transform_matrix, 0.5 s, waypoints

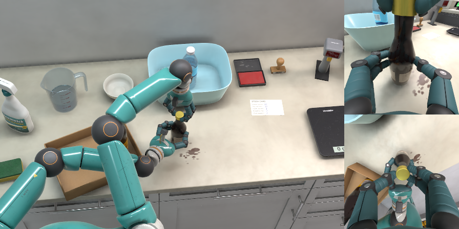R 524 -380 179, 0 0 -100, -51 -86 0, 19, tips 0 -18 145, 12 19 146, -12 18 146. L 518 -379 85, 75 -58 -31, -61 -79 -1, 47, tips 0 32 145, 12 -32 146, -12 -32 146. Camera -491 -222 1630, 57 -8 -82, -10 -99 2
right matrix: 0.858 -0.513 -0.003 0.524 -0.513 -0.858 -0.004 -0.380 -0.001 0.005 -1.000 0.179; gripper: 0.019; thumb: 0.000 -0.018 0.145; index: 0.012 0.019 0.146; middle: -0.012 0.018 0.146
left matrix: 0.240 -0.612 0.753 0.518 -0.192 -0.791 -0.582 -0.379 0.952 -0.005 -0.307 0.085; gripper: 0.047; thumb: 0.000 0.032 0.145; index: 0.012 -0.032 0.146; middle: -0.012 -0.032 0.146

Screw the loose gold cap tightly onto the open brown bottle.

right matrix: 0.140 -0.990 -0.004 0.526 -0.990 -0.140 -0.003 -0.382 0.002 0.004 -1.000 0.176; gripper: 0.004; thumb: 0.000 0.002 0.136; index: 0.012 0.004 0.140; middle: -0.012 0.004 0.141
left matrix: 0.241 -0.612 0.754 0.519 -0.190 -0.791 -0.581 -0.379 0.952 -0.003 -0.307 0.085; gripper: 0.032; thumb: 0.000 -0.002 0.132; index: 0.012 -0.005 0.138; middle: -0.012 -0.005 0.138
